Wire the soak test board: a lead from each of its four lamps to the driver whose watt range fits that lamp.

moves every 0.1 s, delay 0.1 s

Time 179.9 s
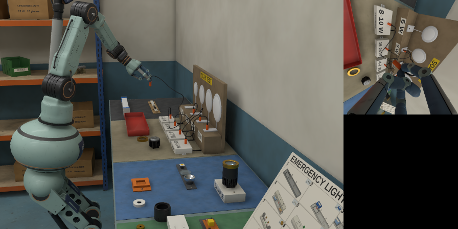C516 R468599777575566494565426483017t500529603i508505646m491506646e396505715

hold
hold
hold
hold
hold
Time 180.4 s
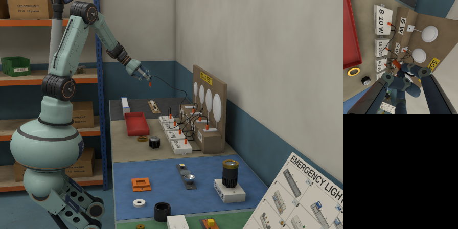C516 R468599776575566494565426483017t500529603i508505646m491506646e396505715

hold
hold
hold
hold
hold
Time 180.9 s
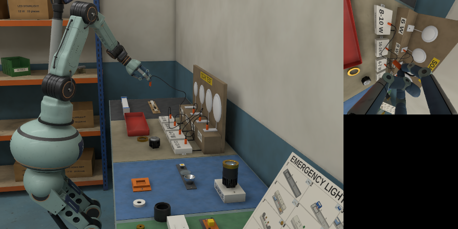C516 R468599776575566494565426483017t500529603i508505646m491506646e396505715

hold
R512504506
R525509513
R539514520
R548517524499499499500
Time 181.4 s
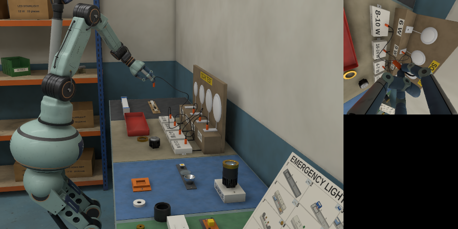C516 R478603782574567494565426483017t500529603i508505646m491506646e401510721

R552519526499497499500
R554521526498497498500
R555523526498497498500
R554527525499497498500
R550531520499497498500
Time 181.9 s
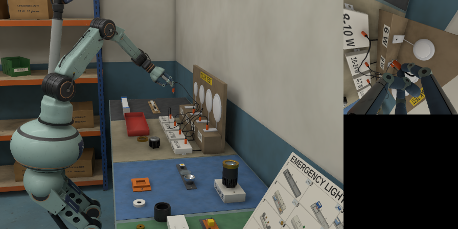C516 R507615796576565495565424488017t500529603i508505646m491506646e417529737

R546535516499497498500
R534532511
R522527505
R511515502
R504505501
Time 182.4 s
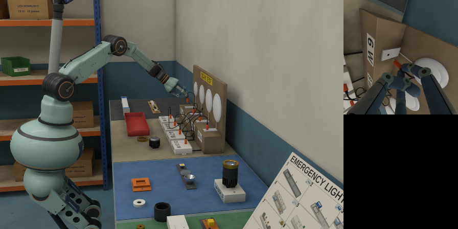C516 R523630801576564496564424491017t500529603i508506646m491506646e427548743

hold
hold
R499504499
R499509499
R499509499
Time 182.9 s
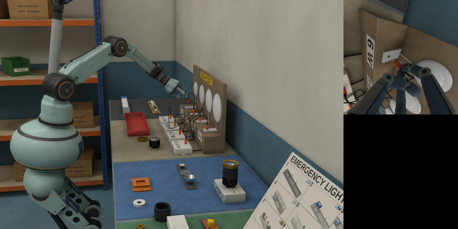C516 R523632800577564496564423491017t500529603i508506646m491506646e428548744

R500507500
R500506500
R500505500499499501500
R500503499498497505500
R501502500496496509500
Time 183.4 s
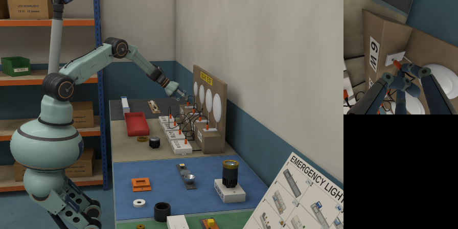C516 R523635800575566497566425493017t500529603i508506646m491506646e428549744

R501502500497497507500
hold
hold
hold
R500503500
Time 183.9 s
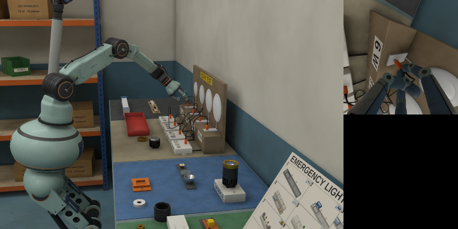C516 R523636800571571497571429497017t500529603i507507646m491506646e429550743

R499506500
R499507500
R499508500
R499509499
R499510499
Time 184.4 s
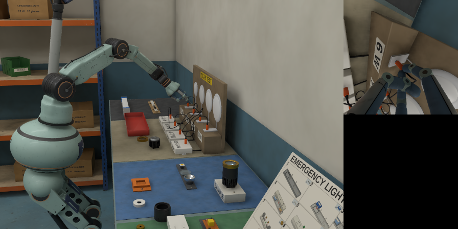C516 R522637800571570497570429497019t500529603i507509647m491509646e429551744

R500511500
R500510500
R500510499t500500499
R500509499t500500498m508493496
Ri492493496
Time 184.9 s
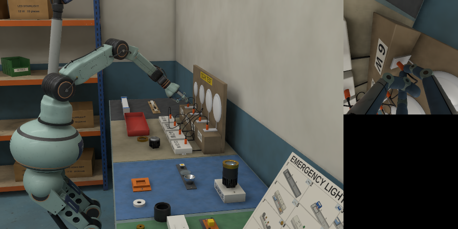C516 R521639800571570497570429497022t500529602i507512647m491512647e429551744

hold
R501507499t500500501
R502502499
R503497500
R503495500
R501495499i492497496m508496496
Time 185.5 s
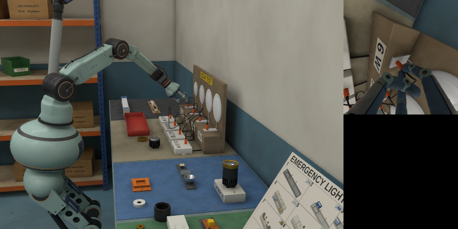C516 R522638800571571497571429497017t500529602i507507646m491507646e429551744

Ri493499497m507499497
R500498500t500500499m505501498
R501499500i493501498m506501498
hold
Ri507504500m492504500
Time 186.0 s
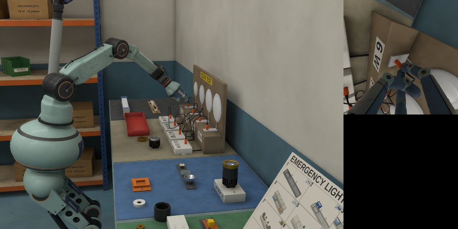C516 R522637800571571497571429497015t500529601i506506646m492506646e429550743

Ri509505499m491505499
Rt500500501i509505499m491505499
Ri509504500m494503500
Ri503501501m499500501
Ri501499502
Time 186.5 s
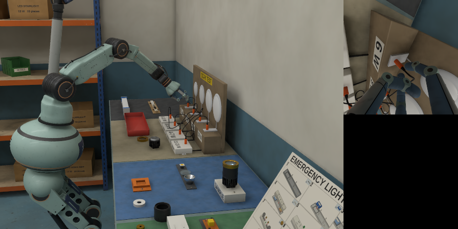C516 R522637800571571497571429497029t500529602i517511646m483510645e429550743

Ri499498501m502498501
hold
Ri499499500
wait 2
R492487501t500471534i507504500m493504500
R483473501t500440543i518510500m482510500
R471462501t500432536i527515500m473516500
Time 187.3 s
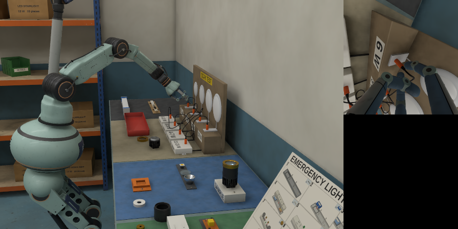C516 R520633801571571497571429497023t500516621i518511647m482510646e427545742

R460457502t500442515i532519500m467519500
R451455503t500448503i534520499m466520500
R448457503t500460501i531518499m470517500
R449459503i521512499m479512499
R451461503t500489499
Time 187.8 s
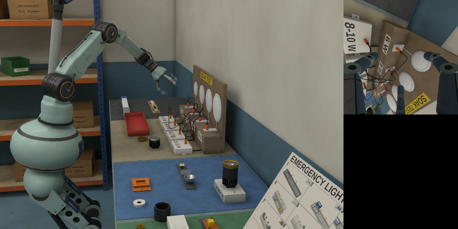C516 R496609802571570497570429497133t500426648i565538647m436537647e411524735

R459468502t500495499
R469476502
R484489501
R495497501t500499500
hold
